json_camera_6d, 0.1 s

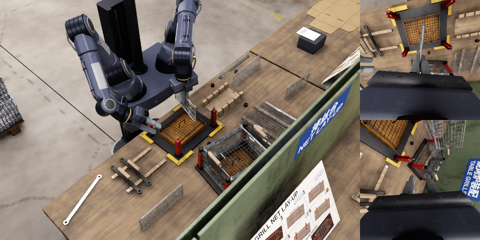R -99 35 1572, 81 38 44, 58 -54 -61, 30. L 18 -90 1630, 4 67 75, 86 -40 32, 4. Base. Camera 1430, -4 -66 -75
{"right": {"position": [-0.099, 0.035, 1.572], "rotation": [0.002, -0.751, 0.660, 0.581, -0.536, -0.613], "gripper": 0.030}, "left": {"position": [0.018, -0.090, 1.630], "rotation": [-0.512, -0.629, 0.586, 0.858, -0.403, 0.317], "gripper": 0.004}, "base": [0.000, 0.000, 0.000]}

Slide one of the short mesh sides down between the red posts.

{"right": {"position": [-0.103, 0.059, 1.557], "rotation": [0.106, -0.750, 0.652, 0.678, -0.426, -0.599], "gripper": 0.030}, "left": {"position": [0.018, -0.090, 1.630], "rotation": [-0.511, -0.628, 0.587, 0.859, -0.402, 0.318], "gripper": 0.000}, "base": [0.000, 0.000, 0.000]}
